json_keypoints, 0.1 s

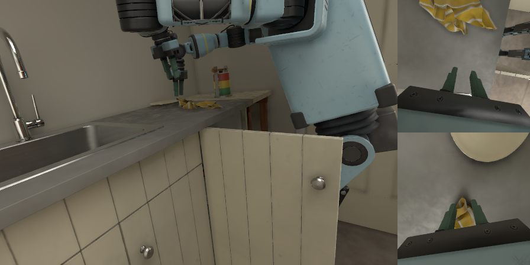R 630 -19 984, 14 2 -99, 11 -99 0, 35. L 469 192 1077, -2 -20 -98, -99 12 0, 30. Base. Camera -97 839 1064, 57 -78 -26, -82 -56 -12
{"right": {"points": [612.9, -21.6, 1103.1, 626.9, 7.9, 984.4, 632.9, -46.6, 984.2]}, "left": {"points": [471.5, 216.2, 1194.4, 444.1, 194.6, 1076.9, 493.9, 188.8, 1077.1]}, "base": [0.0, 0.0, 0.000]}

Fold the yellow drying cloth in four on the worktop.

{"right": {"points": [601.8, -33.5, 1121.6, 613.8, -2.2, 1003.2, 624.1, -56.0, 1002.6]}, "left": {"points": [471.4, 210.5, 1186.3, 444.4, 188.0, 1068.8, 494.3, 182.5, 1069.1]}, "base": [-0.1, 0.0, 0.000]}
